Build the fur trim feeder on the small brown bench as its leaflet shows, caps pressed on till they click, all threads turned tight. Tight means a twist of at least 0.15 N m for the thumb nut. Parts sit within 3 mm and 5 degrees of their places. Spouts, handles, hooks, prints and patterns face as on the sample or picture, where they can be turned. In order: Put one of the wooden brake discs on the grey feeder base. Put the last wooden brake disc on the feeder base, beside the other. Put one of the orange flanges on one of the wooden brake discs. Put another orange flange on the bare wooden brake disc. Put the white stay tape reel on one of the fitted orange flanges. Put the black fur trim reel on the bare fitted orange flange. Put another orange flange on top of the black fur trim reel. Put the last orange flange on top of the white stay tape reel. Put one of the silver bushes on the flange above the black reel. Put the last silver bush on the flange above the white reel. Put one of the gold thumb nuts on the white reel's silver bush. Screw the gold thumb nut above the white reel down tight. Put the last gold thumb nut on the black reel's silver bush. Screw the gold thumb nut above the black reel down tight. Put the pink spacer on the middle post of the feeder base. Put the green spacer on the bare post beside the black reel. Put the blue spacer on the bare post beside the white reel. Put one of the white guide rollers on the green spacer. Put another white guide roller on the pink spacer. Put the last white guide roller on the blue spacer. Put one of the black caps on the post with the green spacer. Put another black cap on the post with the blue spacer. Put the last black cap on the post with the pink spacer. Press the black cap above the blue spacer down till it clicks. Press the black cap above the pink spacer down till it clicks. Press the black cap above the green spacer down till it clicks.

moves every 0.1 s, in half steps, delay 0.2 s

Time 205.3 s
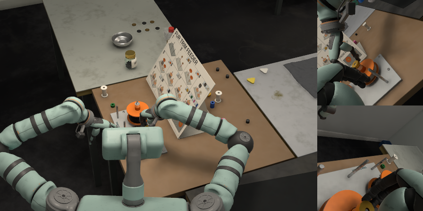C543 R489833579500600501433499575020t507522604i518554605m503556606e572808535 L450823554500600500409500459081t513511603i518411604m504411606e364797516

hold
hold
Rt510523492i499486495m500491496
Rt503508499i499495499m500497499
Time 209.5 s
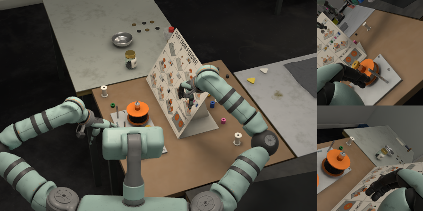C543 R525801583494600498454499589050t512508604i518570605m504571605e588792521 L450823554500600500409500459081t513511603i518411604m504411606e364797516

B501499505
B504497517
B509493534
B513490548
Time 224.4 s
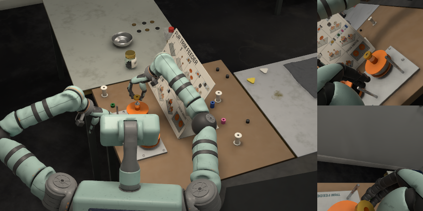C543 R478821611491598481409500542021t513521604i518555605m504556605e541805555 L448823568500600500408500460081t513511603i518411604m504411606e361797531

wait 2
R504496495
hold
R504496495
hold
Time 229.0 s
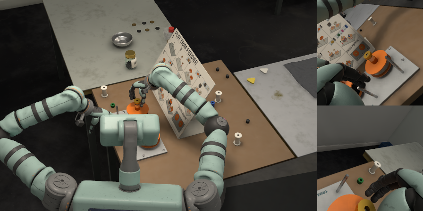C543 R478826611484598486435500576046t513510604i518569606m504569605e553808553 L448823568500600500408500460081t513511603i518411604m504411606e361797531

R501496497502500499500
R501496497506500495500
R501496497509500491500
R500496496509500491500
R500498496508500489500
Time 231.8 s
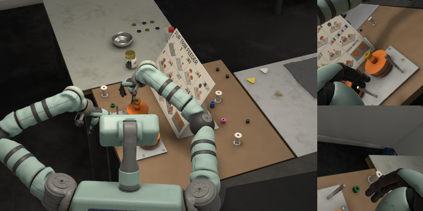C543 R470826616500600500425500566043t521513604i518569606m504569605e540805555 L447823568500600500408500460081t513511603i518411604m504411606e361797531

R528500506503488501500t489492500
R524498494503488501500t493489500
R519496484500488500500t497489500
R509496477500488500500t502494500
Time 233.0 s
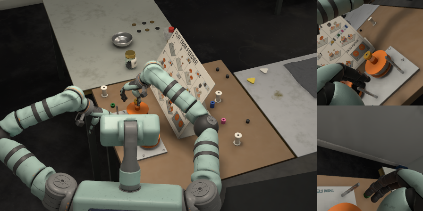C543 R472827611500600500411500545050t515507604i518569606m504569605e543808555 L448823568500600500408500460081t513511603i518411604m504411606e361797531

R497496515501490502500t497505500
R503498519501490502500t495503500
R511498521502490499500t492501500
R519500519502488499500t490496500
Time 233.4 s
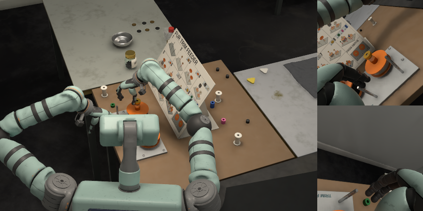C543 R469826613500600500407500538042t521514604i518569606m504569605e537807555 L448823568500600500408500460081t513511603i518411604m504411606e361797531

R524500512500488500500t489492500
R526500502500488500500t491487500
R524500490501490502500t495486500
R519498481502490499500t499488500
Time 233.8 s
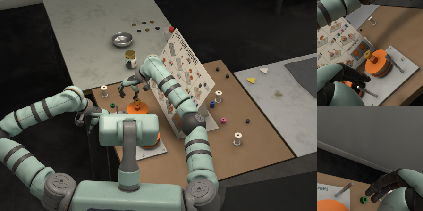C543 R472827617500600500404500529040t509516604i518569606m504569605e533806555 L448823568500600500408500460081t513511603i518411604m504411606e362797532

R508496473500488500500t502496501
R502496470500488500500t504501501
R498498470500490500500t505504501e513504500
R491498471500490500500t505505500
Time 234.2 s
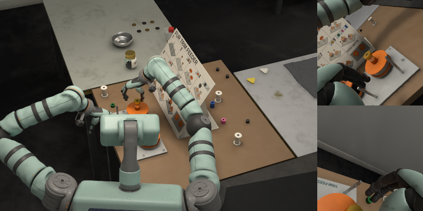C543 R474827614500600500402500522051t508505604i518569606m503569605e537807555 L448823568500600500408500460081t513511603i518411604m504411606e362797531

R485496476500490500500t506507500
R480496483498490501500t504508500
R479496495498490501500t502508500
R484498504500488500500t500507500
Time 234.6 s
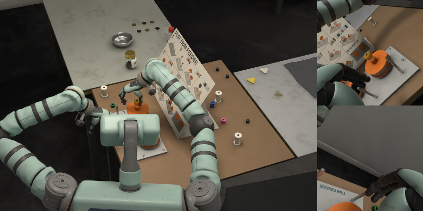C543 R472827608500600500401500513050t515507604i518569606m503569605e538808555 L448823568500600500408500460081t513511603i518411604m504411606e361797531

R490498514500488500500t498506500
R495496521500490500500t495504500
R503498523502490499500t492500500
R511500521502488499500t490496500
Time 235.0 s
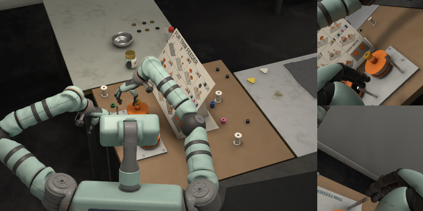C543 R468827611500600499400500506041t521515604i518569606m503569605e532806555 L448823568500600500408500460081t513511603i518411604m504411606e361797531

R518502513500490500500t490491500
R519502501501492502500t493489500e451470483
R520498490503490501500t496489500e500500500
R520496478502490499500t501494500e547528516
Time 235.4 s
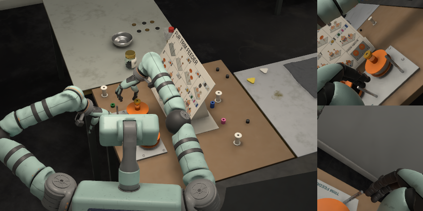C543 R470827615500600499400500498040t510516604i518569606m503569605e518799552 L448823569500600500408500460081t513511603i518411604m504411606e362797531

R519500472500490500500t503499501e559540519
R516498469500490500500t505501501
R508496476500494500500t507502501
Rt508504501
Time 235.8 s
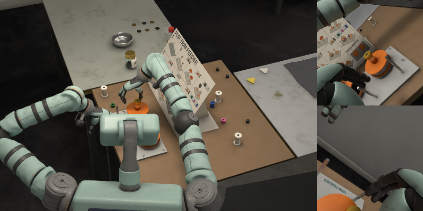C543 R474827613500600500400500490050t507506604i518569606m503569605e525802554 L448823569500600500408500460081t513511603i518411604m504411606e362797531

Rt508506500
R499498494t506508500
Rt505509500
Rt503510500
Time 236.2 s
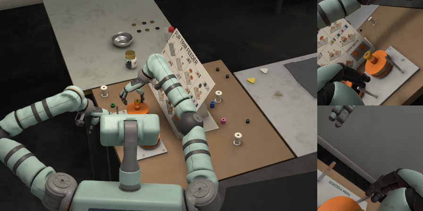C543 R474827611500600500401500488052t513504605i518569606m503569605e529804555 L448823568500600500408500460081t513511603i518411604m504411606e361797531

Rt502511500
Rt500511500
Rt499512499
R498496492t499512499
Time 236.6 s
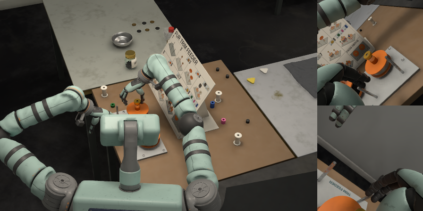C543 R474827611500600500401500488051t516505605i518569606m503569605e529805555 L448823568500600500408500460081t513511603i518411604m504411606e361797531

R496496484t498513499
R492496475500502500500t498513499
R485496476500504500500
R482498482t497511499
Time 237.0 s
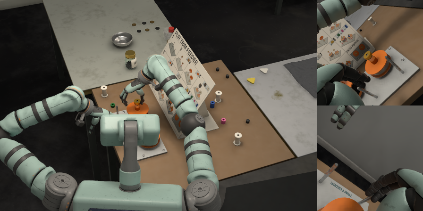C543 R474827609501600500401501489049t516507604i518569606m503569605e531806555 L448823568500600500408500460081t513511603i518411604m504411606e361797531

R481498494498502501500t496507499
R482498505500504500500t496503500
R487496514501504502500t497499500
R491496521t496496501
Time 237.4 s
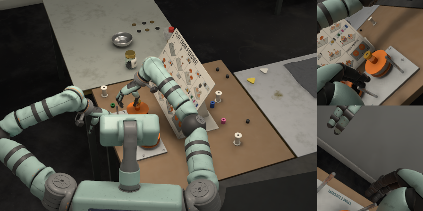C543 R470827607501600500400501491038t514519604i518569606m503569605e532807555 L448823568500600500408500460081t513511603i518411604m504411606e361797531

R500498525500502500500t497494501
R508498523502504499500t497492501
R517500516t497489500
R522500507t498488500
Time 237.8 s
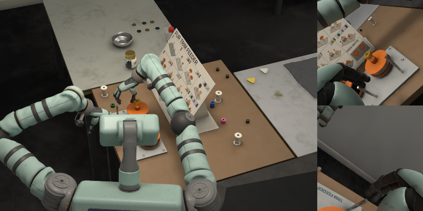C543 R468827612500600499400500493037t512519604i518569606m503569605e522802553 L447823568500600500408500460081t513511603i518411604m504411606e361797531

R523500497500502500500t500488500
R523496488500504500500t502490500
R519496476t503494500
R515498468501504502500t504497500e562552515
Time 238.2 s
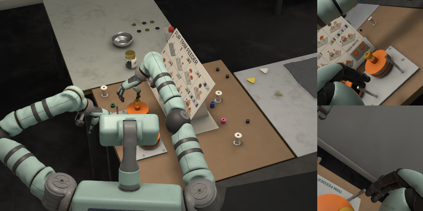C543 R472827615500600500400500495048t509508604i518569606m503569605e518798552 L448823568500600500408500460081t513511603i518411604m504411606e362797531

R505496466t505500501
R495496469500504500500t505503501
R487498475t505505501
R485498483498502501500t502506500
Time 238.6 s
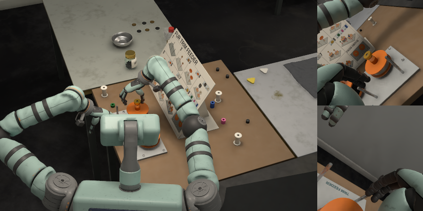C543 R474827609500600501400500497054t512502604i518569606m503569605e533809555 L448823568500600500408500460081t513511603i518411604m504411606e361797531

R484498495498502501500t501506500
R485498506500502500500t499505500
R488496515500504500500t498503500
R493496522t496503500
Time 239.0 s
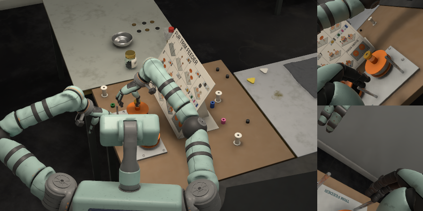C543 R470827607500600500400500500049t516507605i518569606m503569605e533810555 L448823568500600500408500460081t513511603i518411604m504411606e361797531

R502498526503502501500t492502500
R511498526503502501500t490498500
R520500521502502499500t488494500
R526500511500502500500t490490500
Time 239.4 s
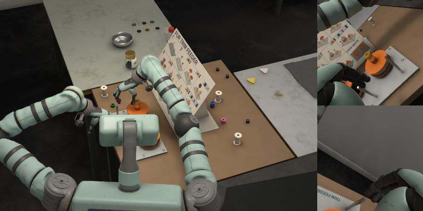C543 R468827612500600500400500502038t519518604i518569606m503569605e526806554 L447823568500600500408500460081t513511603i518411604m504411606e361797531

R527500500500502500500t494488500
R525498487t498489500
R517496476502504499500t502495500
R509496470t504499500
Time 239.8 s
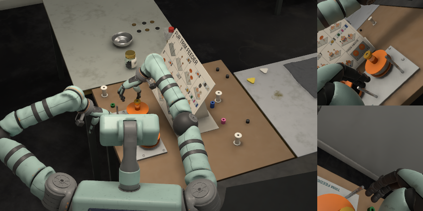C543 R473827615500600500400500504048t507508604i518569606m503569605e527805554 L448823568500600500408500460081t513511603i518411604m504411606e362797531

R501498468t506502500
R494498467498502501500t508504501
R486496469498504501500t508507501
R479496477t505509500
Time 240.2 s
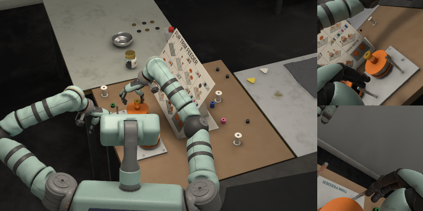C543 R474828610501600501400501506054t508503604i518569606m503569605e534810555 L448823568500600500408500460081t513511603i518411604m504411606e361797531

R474496493500502500500t501505500
R472498510500504500500t499501500
R476498524501504502500t498499500
R487496532
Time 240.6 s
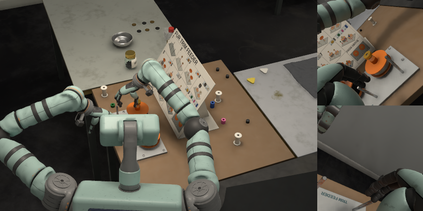C543 R468827607501600500400501508046t515511604i518569606m503569605e534811555 L448823568500600500408500460081t513511603i518411604m504411606e361797531

R504496534500502500500
R518496531500504500500
R531498520
R539498509503504501500
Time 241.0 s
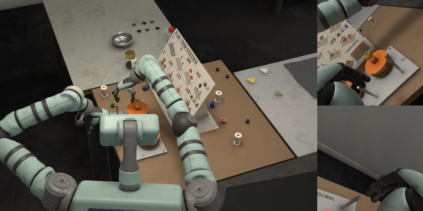C543 R466827615500600499401500510046t513511604i518569606m503569605e524805554 L448823568500600500408500460081t513511603i518411604m504411606e362797531

R542496494
R539496480
R528498467500502500500
R515498460500504500500
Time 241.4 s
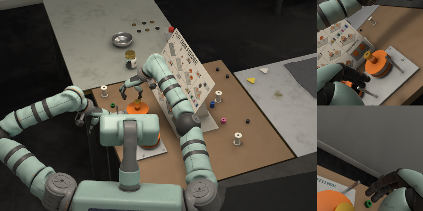C543 R474827617500600500401500513046t513510604i518569606m503569605e527805554 L448823568500600500408500460081t513511603i518411604m504411606e362797531

R506498472
R503496489
hold
hold
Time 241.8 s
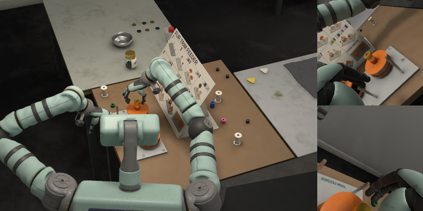C543 R477827611500600501401500515047t513510604i518569606m503569605e538812555 L448823568500600500408500460081t513511603i518411604m504411606e361797531

R486498487
R471498479
R472498481
R477496487
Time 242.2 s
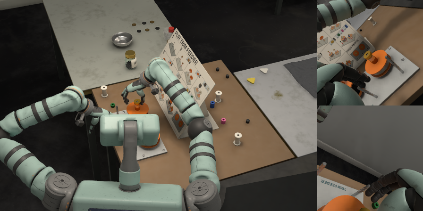C543 R475828610500600501401500515048t512508604i518569606m503569605e538812555 L448823568500600500408500460081t513511603i518411604m504411606e361797531

R481496499t500505500
R484498508t499505500
R490498516
R497498524500500500500t495504500
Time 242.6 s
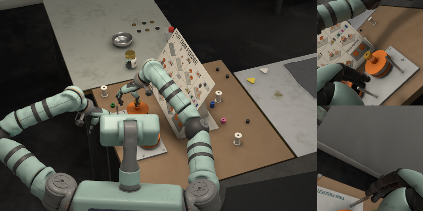C543 R469827609500600500401500514049t515508604i518569606m503569605e535812555 L448823568500600500408500460081t513511603i518411604m504411606e361797531

R501498531t492502500
R506498533t490498500
R522500525t491494500
R532498510t495494500
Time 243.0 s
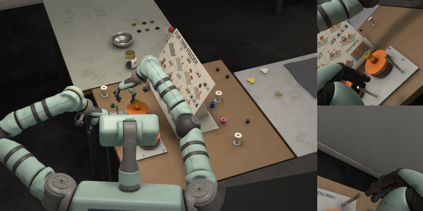C543 R467827615500600500401500515040t515516604i518569606m503569605e527808555 L447823568500600500408500460081t513511603i518411604m504411606e361797531

R537494494t501496500
R536494479t503498500
R527498466
R516498462e548524502
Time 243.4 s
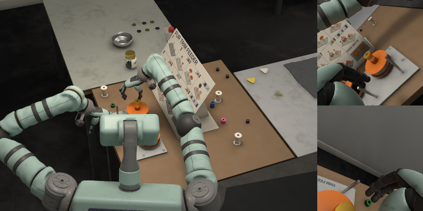C543 R475827616500600500401500515047t511510604i518569606m503569605e531808555 L448823568500600500408500460081t513511603i518411604m504411606e362797531

R507498474t501500500
R502496487
hold
hold
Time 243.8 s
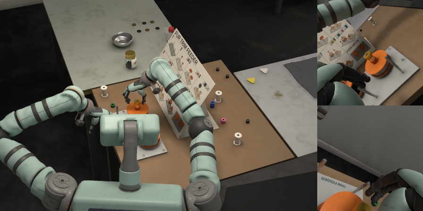C543 R477828611500600500401500515047t512509604i518569606m503569605e539811555 L448823568500600500408500460081t513511603i518411604m504411606e361797531

R509496495t500503500i500497500m500497500
R515496494t500509500i500492500m500492500
R513496495t500512500i500488500m500488500
Rt500511500i500487500m500488500
Rt500510500i500493500m500490500
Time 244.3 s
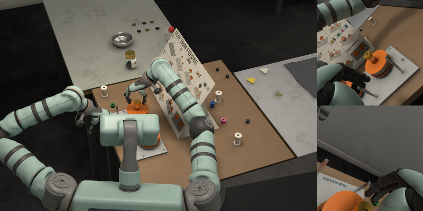C543 R478827611500600500401500515041t513512604i518566606m504566605e540812555 L448823568500600500408500460081t513511603i518411604m504411606e361797531

Rt500504500i500498500m500499500
Rt501506498i500494498m500498498
Rt501515495i499488496m500495497
Rt502520493i499485495m500492497
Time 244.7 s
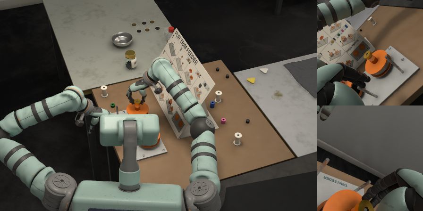C543 R478827611500600500401500515024t513521605i518557606m503557606e540812555 L448823568500600500408500460081t513511603i518411604m504411606e361797531

Rt501513496i499490497m500495498
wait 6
R503494496
R503492496500502500500
R501494497500516500500
R501496497500530500500t500512497
R503496496500536500500m501496499
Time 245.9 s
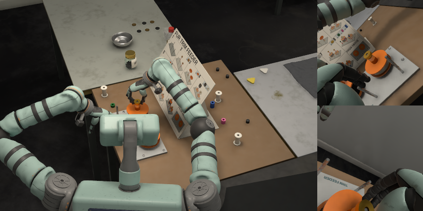C543 R478827611500600500401500517022t513522604i517556605m503557605e541812555 L448823568500600500408500460081t513511603i518411604m504411606e361797531

R504496498500538500500
R504496498501538502500t501515496i500489497m501495499
R504496498501538502500t501514496
R504496498500538500500t502516495i499488496m500494498
